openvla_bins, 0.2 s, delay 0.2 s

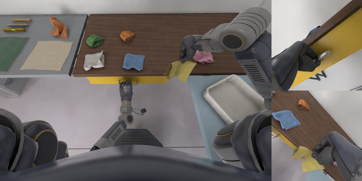R 206 -138 486, 0 45 89, -20 -87 44, 0, tips 17 37 124, 21 50 125, 5 46 125, -12 47 122, -28 49 109. L -41 -42 736, 0 -51 86, 0 86 51, 0, tips 14 -44 123, 19 -52 124, 4 -48 123, -12 -49 121, -28 -59 109. Base. Head 0 63. Camera 1343, 0 -45 -89

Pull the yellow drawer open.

128 128 128 128 128 128 1 128 128 128 128 128 128 128 128 128 128 128 128 128 128 128 128 132 126 128 128 128 0 128 128 128 128 128 128 128 128 128 128 128 128 128 128 128 128 128 128 128 128
